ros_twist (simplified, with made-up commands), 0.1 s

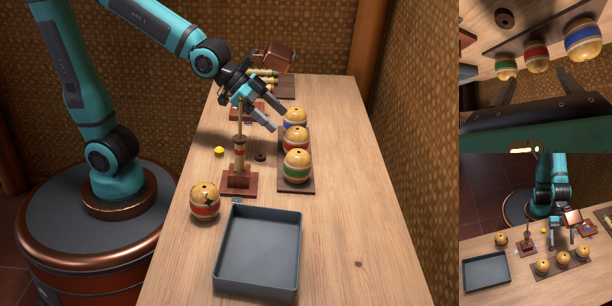R 529 -275 112, 69 -41 -60, 51 86 0, 82. Camera 281 -1140 616, 12 82 -56, 99 -15 0

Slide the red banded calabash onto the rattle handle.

twist: {linear: {x: 0.000, y: 0.000, z: 0.000}, angular: {x: -0.02, y: 0.01, z: 0.02}}
gripper: {position: 0.082}
